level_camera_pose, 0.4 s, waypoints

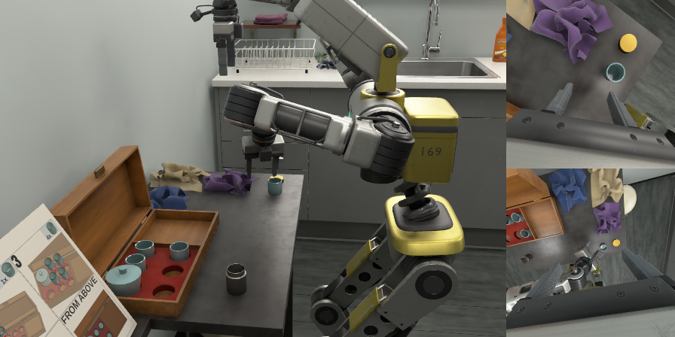R -76 272 1391, 0 100 0, 13 0 99, 110. L 10 578 1367, -6 95 30, 98 0 18, 64. Base. Camera 1452, -1 38 92, 100 3 0
R481568598500600500513500599110 L502644592494595530598500518064 B500500500

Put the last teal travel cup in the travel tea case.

L512647606492595530597500525064
